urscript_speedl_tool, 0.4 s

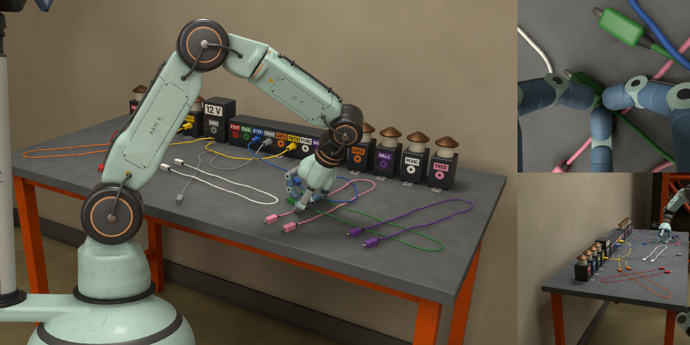R 109 577 1241, -35 89 31, 66 46 -59, 9, tips 0 -17 130, 8 3 133, -11 4 132. Base. Camera 582, 1 37 93, 100 -2 0

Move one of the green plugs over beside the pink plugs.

speedl(in_tool([0.002, -0.012, -0.023, 0.00, 0.00, 0.00]), a=5)
rq_move(255)
set_thumb([0.000, 0.000, 0.000])
set_index([-0.002, -0.003, 0.001])
set_middle([0.003, -0.002, -0.001])
set_base([0.000, 0.000, 0.000])
